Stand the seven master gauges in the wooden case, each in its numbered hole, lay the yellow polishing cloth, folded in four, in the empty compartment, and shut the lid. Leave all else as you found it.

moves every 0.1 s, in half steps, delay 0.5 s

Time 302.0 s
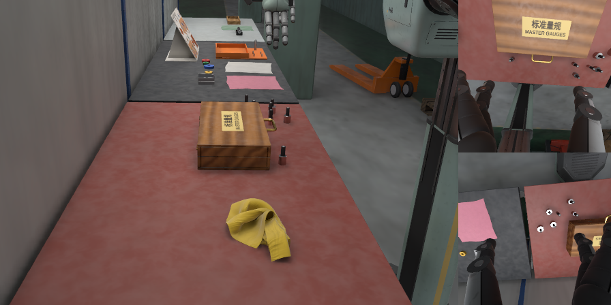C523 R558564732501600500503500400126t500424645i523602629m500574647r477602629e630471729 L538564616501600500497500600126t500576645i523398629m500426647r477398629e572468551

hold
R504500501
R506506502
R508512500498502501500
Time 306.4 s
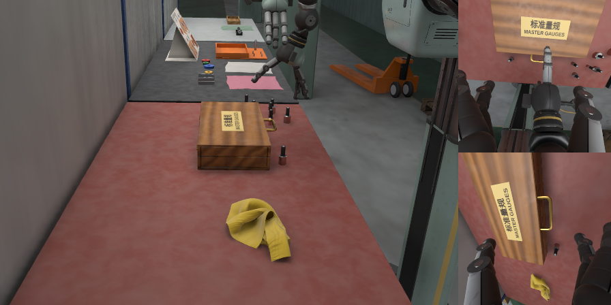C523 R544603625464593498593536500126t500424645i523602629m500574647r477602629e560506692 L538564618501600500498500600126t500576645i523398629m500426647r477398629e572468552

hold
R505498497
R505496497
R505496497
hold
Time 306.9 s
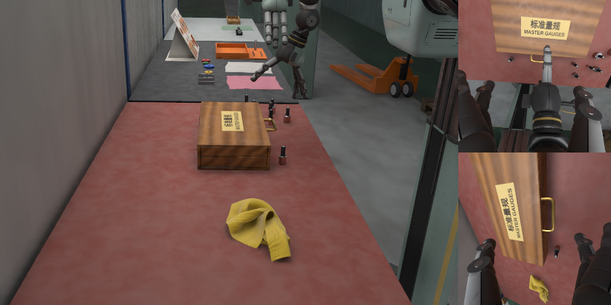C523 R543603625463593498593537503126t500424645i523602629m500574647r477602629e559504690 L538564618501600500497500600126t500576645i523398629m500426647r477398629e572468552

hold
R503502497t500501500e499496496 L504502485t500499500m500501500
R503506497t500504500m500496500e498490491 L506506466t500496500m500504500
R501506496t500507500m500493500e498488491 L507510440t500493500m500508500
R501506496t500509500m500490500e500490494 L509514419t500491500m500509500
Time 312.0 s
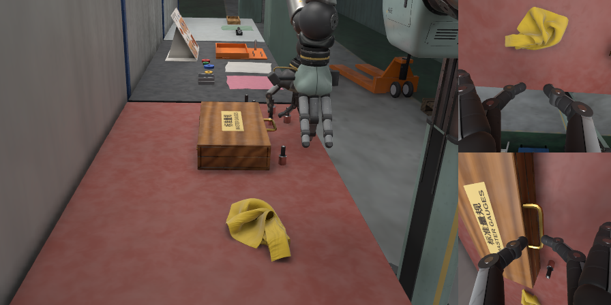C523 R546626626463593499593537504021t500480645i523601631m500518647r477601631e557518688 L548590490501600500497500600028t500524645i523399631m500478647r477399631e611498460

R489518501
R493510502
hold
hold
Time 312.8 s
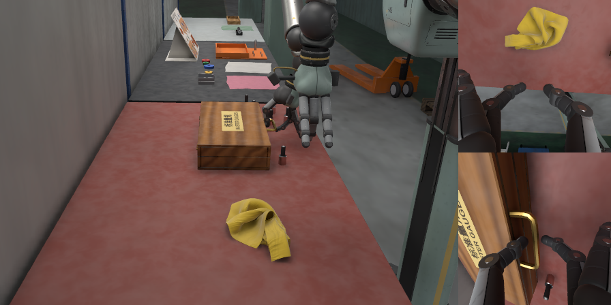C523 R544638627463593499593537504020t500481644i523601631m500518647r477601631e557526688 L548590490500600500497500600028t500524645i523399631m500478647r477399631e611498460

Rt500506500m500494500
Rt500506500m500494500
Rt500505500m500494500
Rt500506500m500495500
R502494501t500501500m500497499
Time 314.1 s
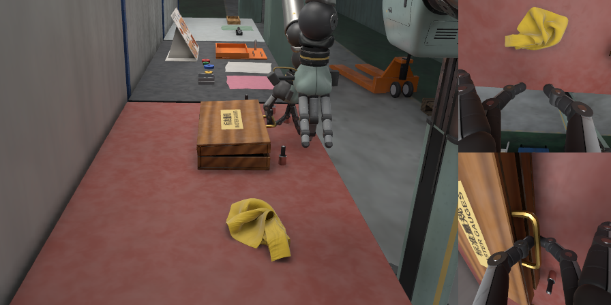C523 R543632627462593499593538504000t500493644i523598633m500507647r477598633e557523689 L548590490501600500497500600028t500524645i523399631m500478647r477399631e611498460

R434416497m500487493 L503496503
R428422498501500504500t500508497
R421426498500500506500
R418436497t500508496i500501499m500489494r500501499e501474488
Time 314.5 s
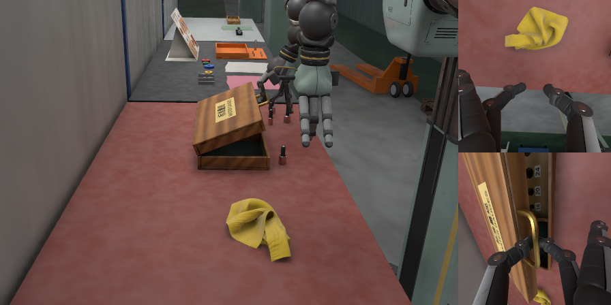C523 R534611626459591499591541504000t500494643i523591639m500504645r477591639e559508691 L548590490501600500497500600028t500524645i523399631m500478647r477399631e611497460

R414444496499500504500e497478480
R409448496498500506500e493486475
R405456497500500506500e487498467
R399464496500500506500e485500460
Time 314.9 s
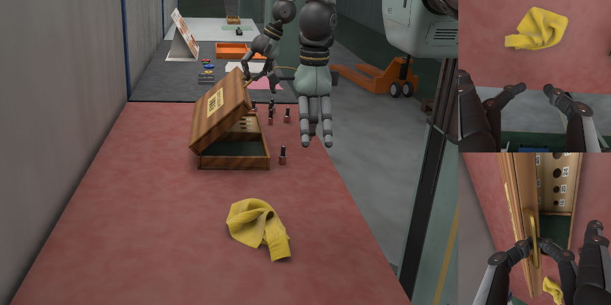C523 R519594626457590499590543504000t500494644i523588641m500502645r477588641e562499693 L548590490501600500497500600028t500524645i523399631m500478647r477399631e611498459

R399474496498500506500e480506453
R399482496498500508500e478510446
R405492497m500485493
R415498498500500506500
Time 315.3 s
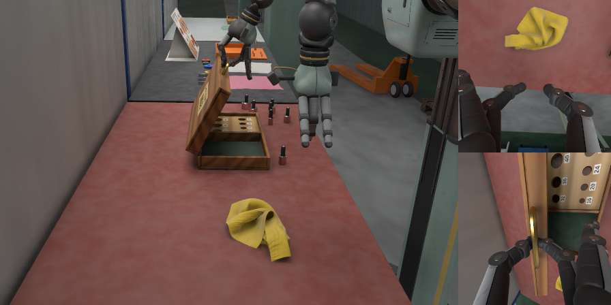C523 R500584625455589499589545503000t500494644i523585642m500502645r477585642e561495690 L548590490501600500497500600028t500524645i523399631m500478647r477399631e611498459

R434500499500500506500
R454500499
R477498500
R496494501t500505498
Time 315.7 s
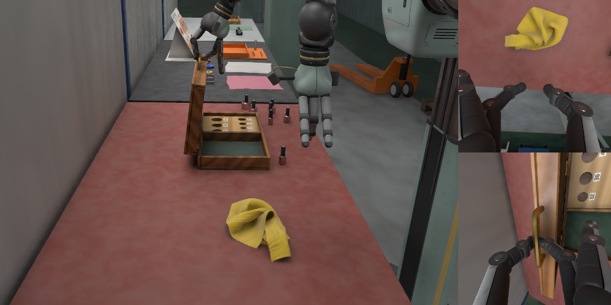C523 R477580624453588499588547503000t500495643i523585643m500504646r477585643e558496681 L548590490501600500497500600028t500524645i523399631m500478647r477399631e612498459

hold
Rt500506498m500482491
R504498501t500505498i500503498m500486493r500503498
Rt500502499i500501499m500495498r500501499
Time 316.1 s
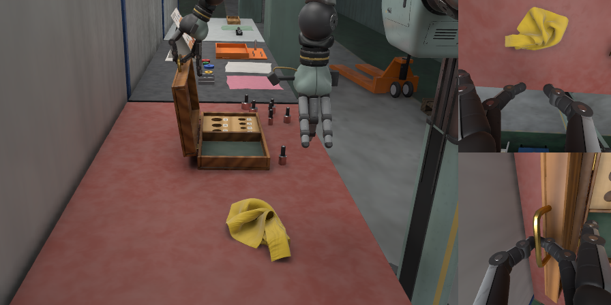C523 R462582623451587499587549503000t500496643i523585643m500506647r477585643e554500671 L548590490501600500497500600028t500524645i523399631m500478647r477399631e612498459

Rt500499500i500501500m500499500r500501500
Rm500500499
Rt500499500i500502499m500499499r500502499
Rt500499500m500499499
Rt500496500i500502499m500501499r500502499
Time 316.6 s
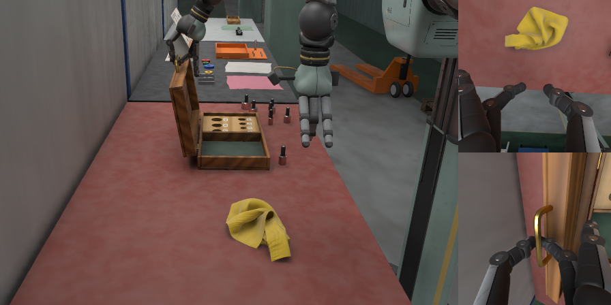C523 R461582623450587499587550503000t500496643i523585643m500507648r477585643e554501670 L548590490501600500497500600028t500524645i523399631m500478647r477399631e612498459

Rt500492500i500507495m500506498r500507495
Rt500488501i500511493m500509498r500511493
Rt500489501i500507495m500509499r500507495
Rt500492501i500511491m500505500r500510492
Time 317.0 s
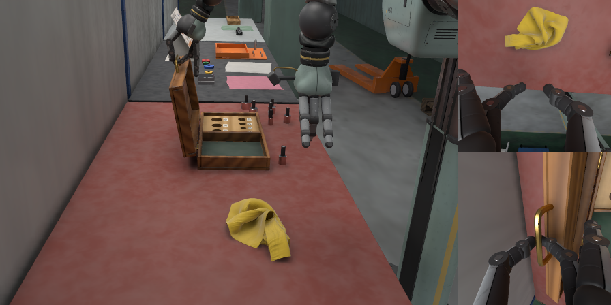C523 R461582623450587498586550503000t500495643i523585643m500510648r477585643e554501670 L548590490501600500497500600028t500524645i523399631m500478647r477399631e611498459

Rm500501501r500508494
R503496503i500507494r500508493
R513484504i500505496m500499500
R524468503
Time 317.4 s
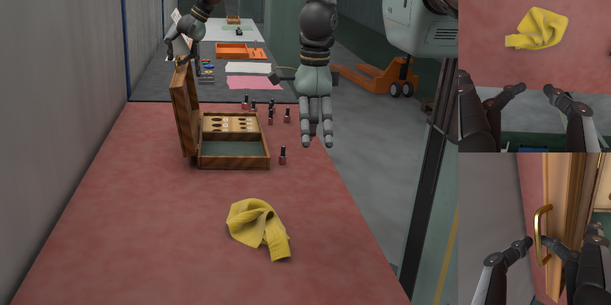C523 R461582623450587499587550503012t500486644i523590639m500516646r477591638e554501670 L548590490501600500497500600028t500524645i523399631m500478647r477399631e611498459

R537456502
R551454504i500504497
R579472506i500504497
R607492506i500504497e523478557
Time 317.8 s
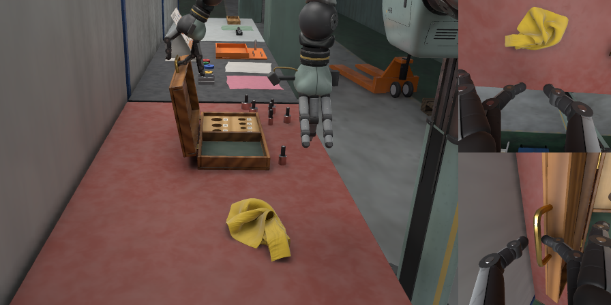C523 R461582623450587499587550503021t500480645i523594636m500519647r477600631e554501670 L548590490501600500497500600028t500524645i523399631m500478647r477399631e611498459

R626504510i500504496e526480560
R632512518t500498500m500502500e527488558
R624524538500500494500t500496500m500504500
R606538566501500488500
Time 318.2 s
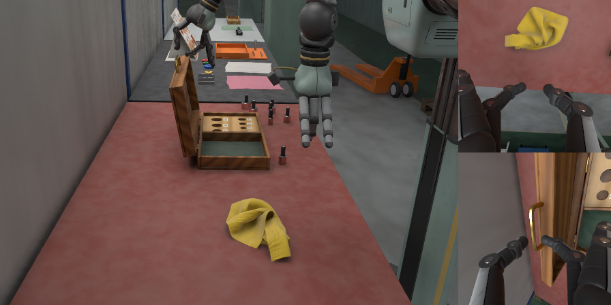C523 R470573623450586499586550503020t500480645i523598633m500518647r477602629e557495676 L548590490501600500497500600028t500524645i523399631m500478647r477399631e611498459

R574552595501500482500
R546562613500500477500
R527564620500500477500e543536573
R520564623500500477500e544534565
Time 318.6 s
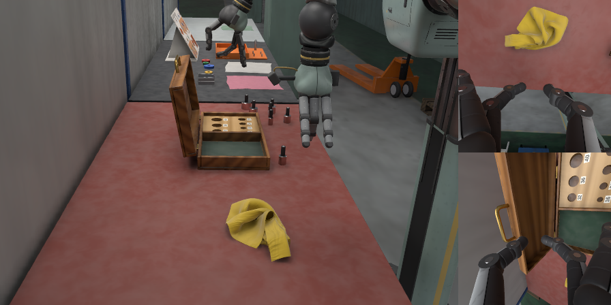C523 R496575626450586498586550504022t500479645i523602630m500519647r477602629e563491690 L548590490501600500497500600028t500524645i523399631m500478647r477399631e611498459

R520560618500502479500e541532554
R521562621500502477500
R520562618502500480500
R520560618502500480500
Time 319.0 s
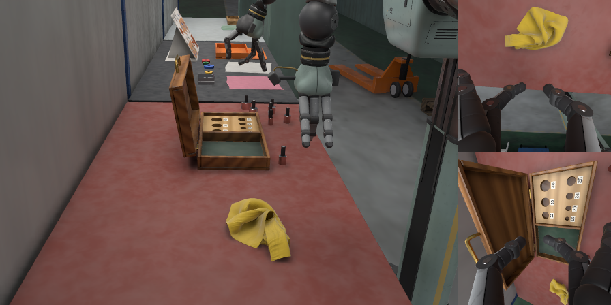C523 R511586647462592499592538504028t500477645i523602629m500522647r477602629e571496707 L548590490500600500497500600028t500524645i523399631m500478647r477399631e611498460

R519562620500500479500
R519564620500500479500e509524511
R519562620502500480500e498530501
R518560616502500480500e489536495
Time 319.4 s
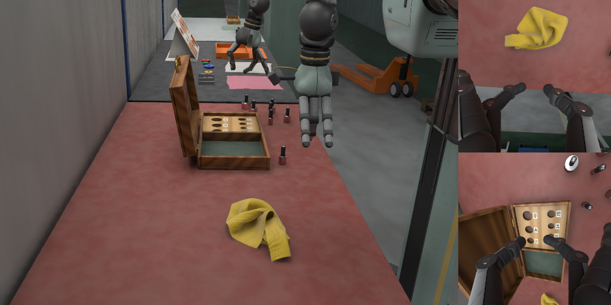C523 R515600673478597499597522503028t500476645i523602629m500522647r477602629e581503720 L548590490501600500497500600028t500524645i523399631m500478647r477399631e611498460

R520560602503502484500
R517554586503500488500
R513544564502500494500e492536493
R509536546
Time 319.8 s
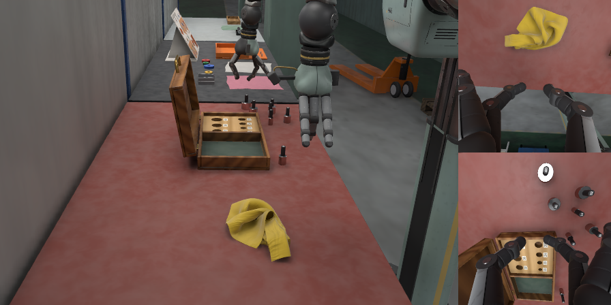C523 R519614699494600499600507504028t500476645i523602629m500522647r477602629e586510726 L548590490500600500497500600028t500524645i523399631m500478647r477399631e611498460

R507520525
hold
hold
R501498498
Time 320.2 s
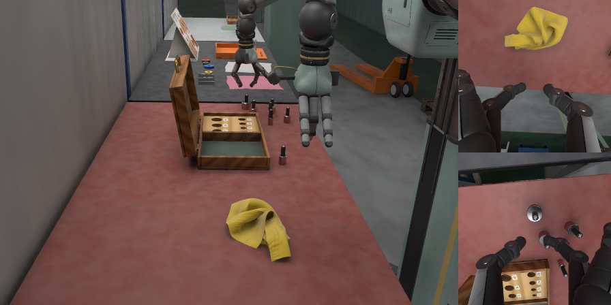C523 R523627720505600500600495503028t500476645i523602629m500522647r477602629e584517725 L548590490501600500497500600028t500524645i523399631m500478647r477399631e611498460

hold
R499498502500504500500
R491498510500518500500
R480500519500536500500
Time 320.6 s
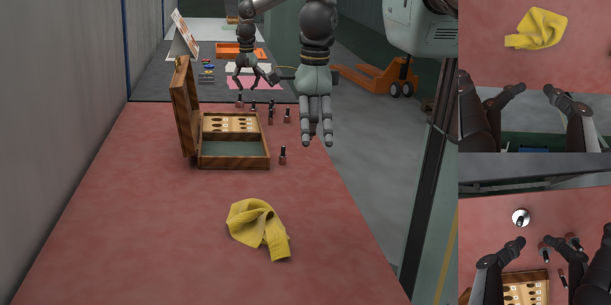C523 R524631724505600500600495503028t500476645i523602629m500522647r477602629e585521725 L548590490500600500497500600028t500524645i523399631m500478647r477399631e611498460

R471500527500548500500
R469500528500552500500
R471500527500548500500
R477498522499540502500
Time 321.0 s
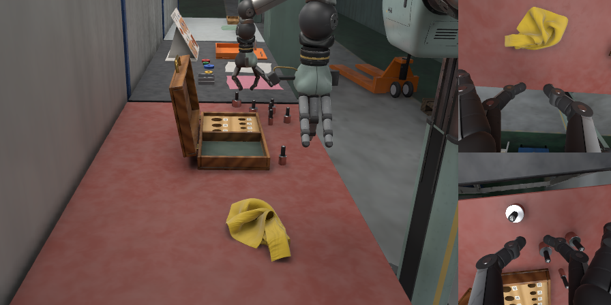C523 R523631725505600500600495500028t500476645i523602629m500522647r477602629e584521725 L548590490501600500497500600028t500524645i523399631m500478647r477399631e611498460

R490498514499522502500
R499498504
hold
hold
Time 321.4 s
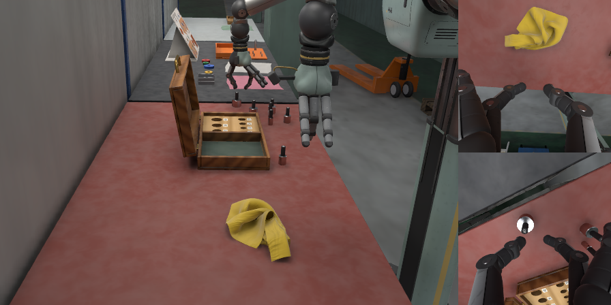C523 R517631730505600499594494465028t500476645i523602629m500522647r477602629e579524721 L548590490501600500497500600028t500524645i523399631m500478647r477399631e611498460

hold
hold
hold
hold
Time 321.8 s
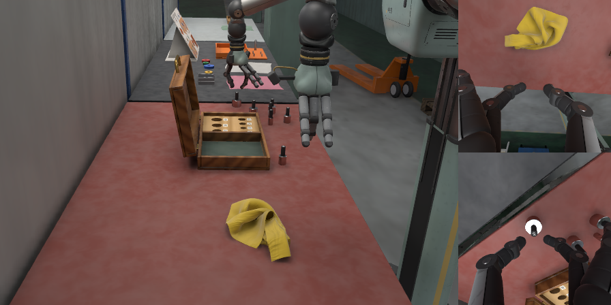C523 R514631733504600498588495453028t500476645i523602629m500522647r477602629e576526718 L548590490501600500497500600028t500524645i523399631m500478647r477399631e611498459

hold
R504516499
R506534500t500501500m500498500
R504538499m500497499
R502530499t500506498i500497503m500491497r500497503
R502514501t500502500i500501500m500498500r500501500
Rt500504500m500497501
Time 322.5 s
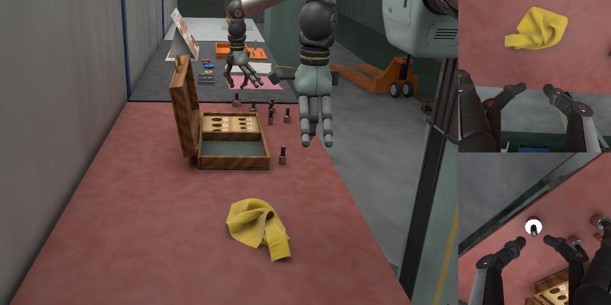C523 R514631733504600498588495453028t500476645i523602629m500522647r477602629e577526718 L548590490501600500497500600028t500524645i523399631m500478647r477399631e611498460

Rt500503501i500501499r500501499
R504498499t500504501m500496501
Rt500504500m500495500
Rt500505500m500495500
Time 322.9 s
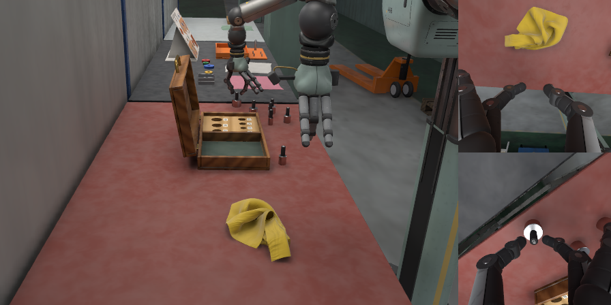C523 R514639733504600498588495453023t500478644i523602629m500518646r477602630e575531715 L548590490501600500497500600028t500524645i523399631m500478647r477399631e611498460

Rt500505500m500494500
Rt500501500m500498499
Rt500506497i500499500m500489495r500500499
Rt500512495i500497503m500482491r500497503
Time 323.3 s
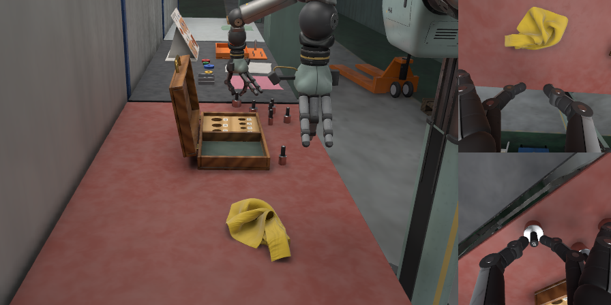C523 R514639733504600498588495453016t500482645i523601630m500516647r477601631e575531715 L548590490501600500497500600028t500524645i523399631m500478647r477399631e611498459

Rt500515493i500494505m500478489r500494505
R502492499i500494505r500494505
R502470499i500494505r500494505
R502442499i500495504r500495504
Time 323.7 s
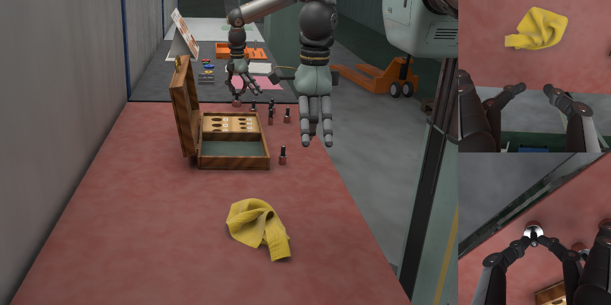C523 R514639733504600498588495453011t500484645i523601631m500512647r477601631e575531715 L548590490501600500497500600028t500524645i523399631m500478647r477399631e611498460

R503420497r500496503
R501410488
R493422460
R482444426
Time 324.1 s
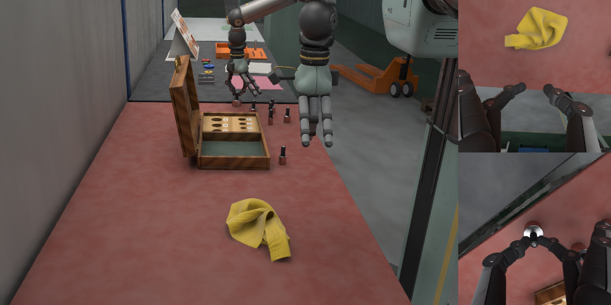C523 R514639733505600498588495453008t500485645i523594636m500511646r477594636e575531715 L548590490501600500497500600028t500524645i523399631m500478647r477399631e611498460

R471470398501500498500i500499501
R465488384e455492456
R463496377
R466496375
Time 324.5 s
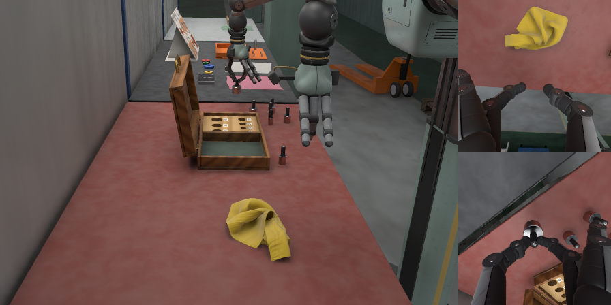C523 R514623731504600498588496453008t500486644i523590639m500511646r477590640e579523720 L548590491501600500497500600028t500524645i523399631m500478647r477399631e611498459

R469498378
R466496380
R466496380
R469502385e452496413
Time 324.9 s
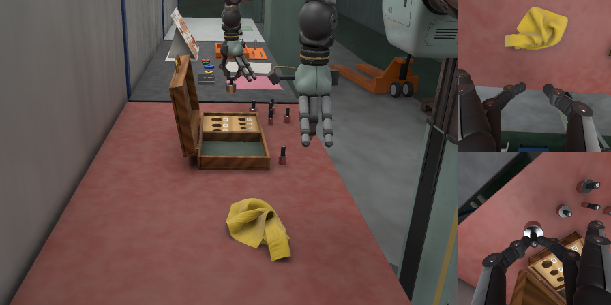C523 R507618709505600498588495453008t500486644i523589640m500511646r477589640e574519716 L548590490501600500497500600028t500524645i523399631m500478647r477399631e611498460

R477520414e464502423
R485536450
R497550480
R501546498
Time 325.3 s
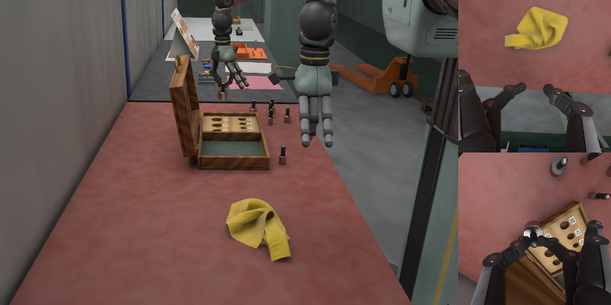C523 R499618682505600498588495453008t500486644i523588641m500511646r477589640e564520703 L548590490501600500497500600028t500524645i523399631m500478647r477399631e611498459

R503528503
hold
hold
hold
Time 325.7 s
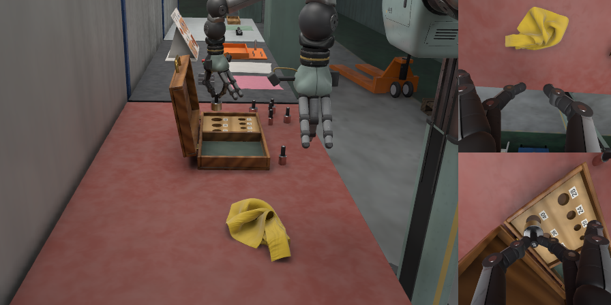C523 R494624665505600498588495453008t500486644i523588641m500511646r477589640e557521688 L548590490501600500497500600028t500524645i523399631m500478647r477399631e611498459

hold
R503496503
R503496505
R503496505
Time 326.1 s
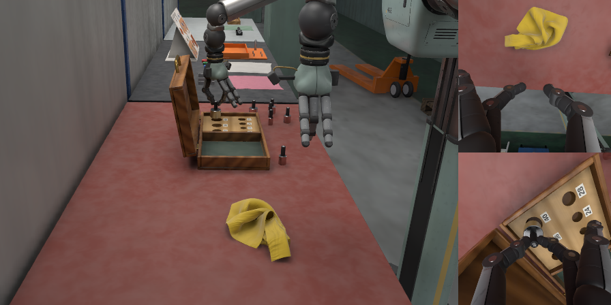C523 R494630666505600498588495453008t500486644i523588641m500511646r477589640e556526686 L548590490501600500497500600028t500524645i523399631m500478647r477399631e611498459

hold
hold
hold
R510500501
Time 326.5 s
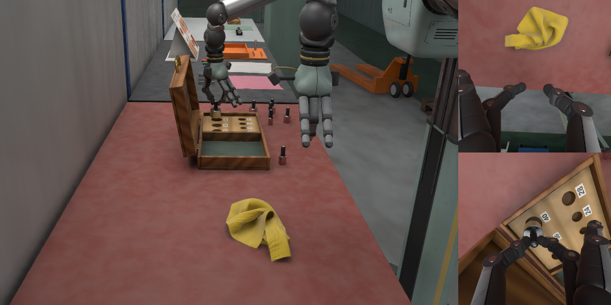C523 R494629666505600498588495453008t500486644i523588641m500511646r477589640e556526686 L548590490501600500497500600028t500524645i523399631m500478647r477399631e611498459

R514504502
hold
hold
hold
hold
